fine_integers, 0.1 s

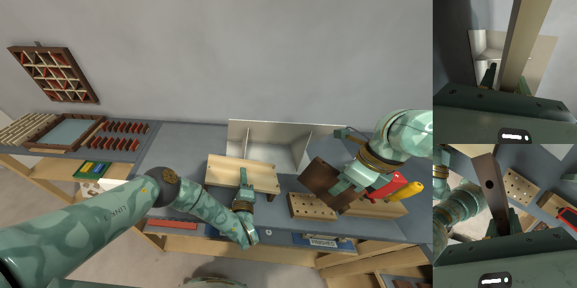R 366 -307 235, 0 8 -100, 66 -75 -7, 18. L 477 -64 109, 100 0 0, 0 -16 99, 36. Base. Head 5 46. Camera 130 6 626, 70 6 -72, 8 -100 0
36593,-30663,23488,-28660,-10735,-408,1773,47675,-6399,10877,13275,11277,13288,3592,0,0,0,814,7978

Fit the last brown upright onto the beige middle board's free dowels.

39272,-28607,23436,-29432,-6927,-314,0,47705,-6373,10864,13278,11285,13279,3592,2,-2,-2,809,7978
